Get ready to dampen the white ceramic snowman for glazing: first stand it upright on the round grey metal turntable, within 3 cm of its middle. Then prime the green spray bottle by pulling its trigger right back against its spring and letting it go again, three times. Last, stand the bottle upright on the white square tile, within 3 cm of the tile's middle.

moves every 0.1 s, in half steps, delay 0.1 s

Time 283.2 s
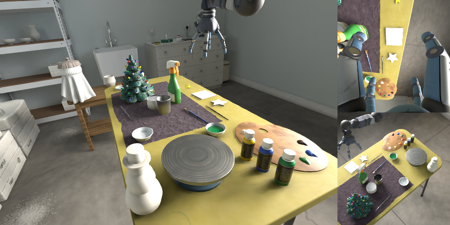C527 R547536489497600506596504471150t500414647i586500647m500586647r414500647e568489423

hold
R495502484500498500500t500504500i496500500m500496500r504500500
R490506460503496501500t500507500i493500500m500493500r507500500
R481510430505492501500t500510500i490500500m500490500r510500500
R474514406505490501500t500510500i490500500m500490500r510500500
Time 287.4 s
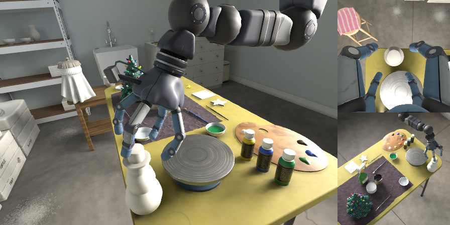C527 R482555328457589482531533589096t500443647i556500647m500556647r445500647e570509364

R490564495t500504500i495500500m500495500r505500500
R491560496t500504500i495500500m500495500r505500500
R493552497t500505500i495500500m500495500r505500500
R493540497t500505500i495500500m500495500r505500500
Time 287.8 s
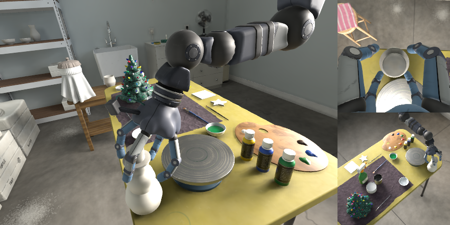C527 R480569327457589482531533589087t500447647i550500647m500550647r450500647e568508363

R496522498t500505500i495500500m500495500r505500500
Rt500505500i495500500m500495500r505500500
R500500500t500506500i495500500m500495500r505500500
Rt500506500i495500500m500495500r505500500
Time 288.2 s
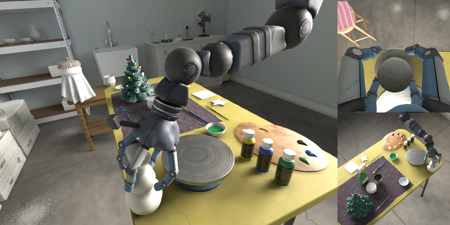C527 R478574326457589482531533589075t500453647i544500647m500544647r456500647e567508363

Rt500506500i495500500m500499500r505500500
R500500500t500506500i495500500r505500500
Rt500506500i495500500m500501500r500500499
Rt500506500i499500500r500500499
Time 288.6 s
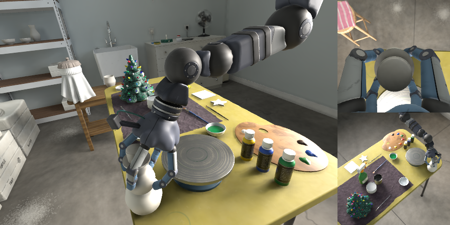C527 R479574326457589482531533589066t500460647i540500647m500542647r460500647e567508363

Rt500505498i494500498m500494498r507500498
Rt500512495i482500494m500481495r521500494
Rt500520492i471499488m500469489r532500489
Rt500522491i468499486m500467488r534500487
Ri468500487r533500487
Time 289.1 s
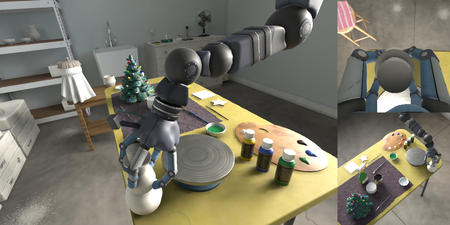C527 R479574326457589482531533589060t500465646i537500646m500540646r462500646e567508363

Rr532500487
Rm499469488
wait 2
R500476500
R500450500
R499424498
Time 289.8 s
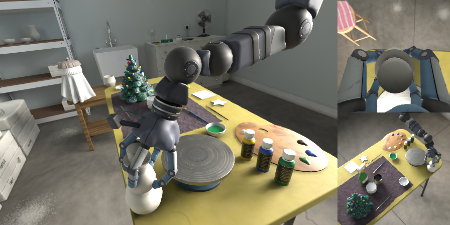C527 R479573326457589482531533589059t500465646i537500646m500540646r462500646e567508363

R504410502
R519408512500502500500
R539420526
R562452542500504500500
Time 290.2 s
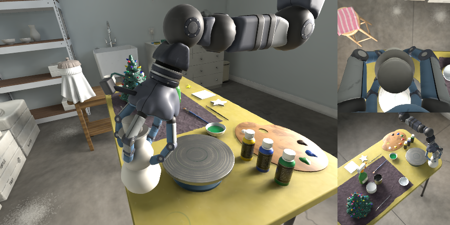C527 R480555328457589483531533589059t500465646i537500646m500540646r462500646e569508364

R579482553500506500500
R586498558500508500500
R583500557500508500500
R576502552502508499500
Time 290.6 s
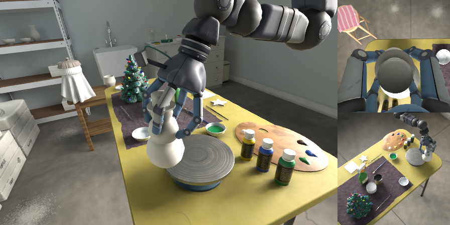C527 R496549338456588484535533588059t500465646i537500646m500540646r462500646e584510370

R568504548502508499500
R556512539500506500500
R545520529500506500500
R526528517
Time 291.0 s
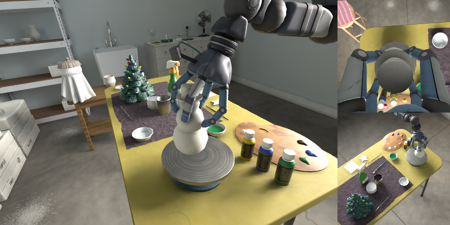C527 R511550348456589487540533586059t500465646i537500646m500540646r462500646e602508375

R511530510i469501487m498468488r532499487
R502520503
R501506502
hold
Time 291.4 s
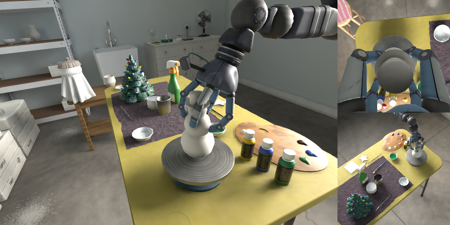C527 R515556350455589487541533585059t500465646i537500646m500540646r462500646e607507376

hold
hold
R500502500
R500506500
R500508500
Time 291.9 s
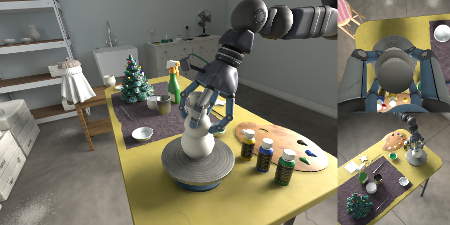C527 R515556350455589487541533585059t500465646i537500646m500540646r462500646e607507376

R500508500
R500508500t500521492i469500487m500468488r532501488
R500508500
hold
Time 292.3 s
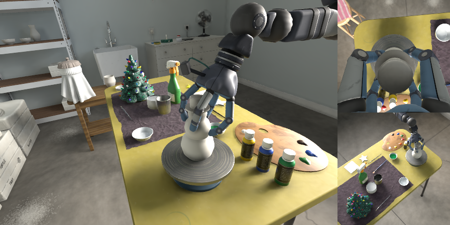C527 R515558350455589487541533585059t500465646i537500646m500540646r462500646e607507376

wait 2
R500504500t500516495i479501494m499474492r522500494
Rt500504501i495500501m499486499r507500501
Rt500480506i532500505m499514506r472500505
Rt500461503i560500494m500536503r434500490
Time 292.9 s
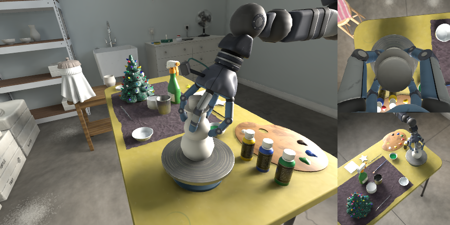C527 R515558350456589487541533585060t500464647i538500647m500540646r461500647e607507376

Rt500457499i564500487m500541500r435500486
Rt500469495i548500480m500532495
Rm500517496r485500491
Ri512500491m500508497r488500491
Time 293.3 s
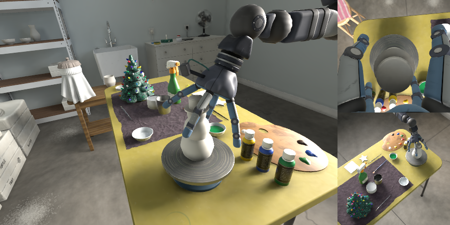C527 R515559350455589487541533585147t500418648i606500636m500580648r395500637e607507376

Rt500498499i506500495
hold
R500488500t500507500i502500498m500498500
R497464499501500497500t500511500m500494500
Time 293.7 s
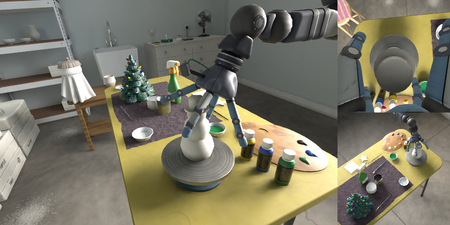C527 R515559350456589487541533585150t500415647i614500630m500585647r386500630e607507376

R492434498503500493500t500512500m500491500
R485408498502500492500t500509500m500490500
R475394508504502491500t500504500m500493500
R460396526508502490500t500500501i498500501m500493502
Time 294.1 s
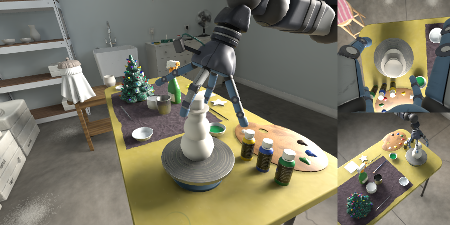C527 R513543350459591488542530585130t500429647i615500629m500575647r386500630e601508375

R440414555512500493500t500493500i500501500m500500499
R427448581517496497500t500497499i501500500m500498499
R421478597519492500500t500503499m500498499
R420490604519490500500t500504499m500498500
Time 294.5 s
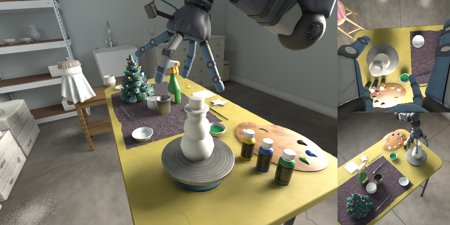C527 R500528363462593497542520589130t500425647i615500628m500571647r386500630e579510369

R424492611521488499500t500513501i497500502m500484501r501500501
R438494619522486501500t500501500i501500499m500499500r500500499
R459494625525480499500t500501500i502500498m500498500
R480494629527472495500t500496499i503500498m500507499r498500498
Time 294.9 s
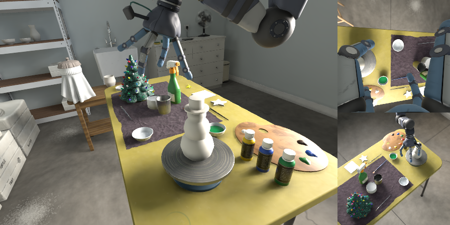C527 R486527387462592506532507594115t500433647i611500632m500564647r387500631e564508373

R500492631531466493500i504500496r498500498
R524492628530464491500i502500498
R539492626529464490500r496500496
R548494625528466488500r497500497
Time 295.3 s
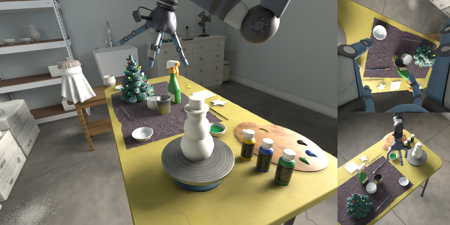C527 R487525415465592515507486599122t500431646i614500629m500569646r389500632e559506381

R551492623528468485500r497500498
R554492621527468483500
R553492620525466483500r496500496
R551492616523466484500r498500498
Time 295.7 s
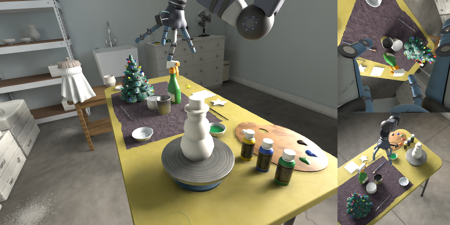C527 R498523441469592525481469593122t500431646i614500629m500569646r387500631e560504389

R547496609522468482500
R541502599519468481500
R531514582516472484500
R518530561510484489500
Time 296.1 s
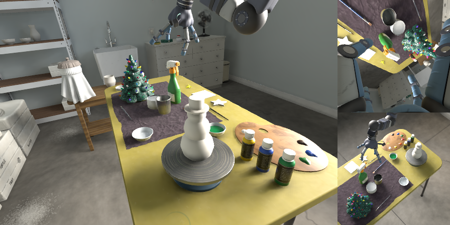C527 R508523463474592531455460580122t500431646i614500629m500569646r386500629e560501399

R508540540506494494500
R501542525
R498532513
R498516504
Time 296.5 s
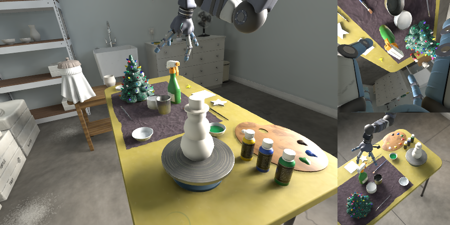C527 R509531471476591532449460576122t500431646i614500629m500569646r386500629e561500402

hold
hold
hold
R495518508t500504500m500496500
R489536513499502503500t500507500m500493500
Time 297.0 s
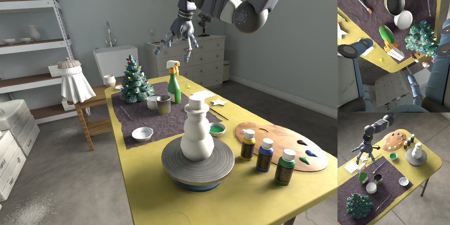C527 R509532471476591533450459576122t500431646i614500629m500569646r386500629e561501401

R487548517499504503500t500510500m500490500
R484554516t500510500m500489500
R485554518m500488500
R487548517t500505500m500488500
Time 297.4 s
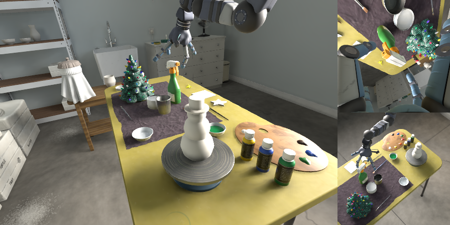C527 R506542474475591533451459577103t500441646i614500629m500560646r386500629e560500402

R489538516t500505500m500488500
R491530512t500506500m500493500
R496520505t500507500m500502500
Rt500501500m500498500
